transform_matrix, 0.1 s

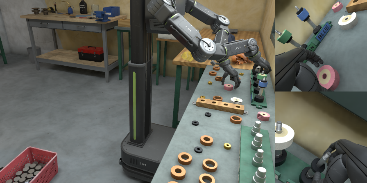R 612 42 89, 0 23 -97, 100 0 0, 19, tips 14 17 91, 14 59 92, 5 37 56, -8 35 50, -18 34 45. L 459 -39 25, 0 0 -100, -94 35 0, 63, tips 13 -1 104, 20 -77 105, 5 -77 105, -8 -33 55, -18 -33 50. Base. Camera 442 -1351 563, -35 83 -43, 92 39 0
right matrix: 0.003 1.000 0.005 0.612 0.972 -0.004 0.233 0.042 0.233 0.004 -0.972 0.089; gripper: 0.019; thumb: 0.014 0.017 0.091; index: 0.014 0.059 0.092; middle: 0.005 0.037 0.056; ring: -0.008 0.035 0.050; little: -0.018 0.034 0.045
left matrix: -0.348 -0.938 -0.004 0.459 -0.938 0.348 -0.004 -0.039 0.005 0.003 -1.000 0.025; gripper: 0.063; thumb: 0.013 -0.001 0.104; index: 0.020 -0.077 0.105; middle: 0.005 -0.077 0.105; ring: -0.008 -0.033 0.055; little: -0.018 -0.033 0.050
base: 0.000 0.000 0.000

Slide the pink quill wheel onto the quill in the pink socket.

right matrix: 0.002 1.000 0.005 0.612 0.972 -0.003 0.233 0.041 0.233 0.004 -0.972 0.116; gripper: 0.025; thumb: 0.013 0.013 0.091; index: 0.013 0.066 0.092; middle: 0.005 0.036 0.060; ring: -0.008 0.034 0.052; little: -0.018 0.033 0.047
left matrix: -0.348 -0.938 -0.003 0.458 -0.938 0.348 -0.003 -0.038 0.004 0.002 -1.000 0.018; index: 0.019 -0.077 0.105; little: -0.018 -0.033 0.049
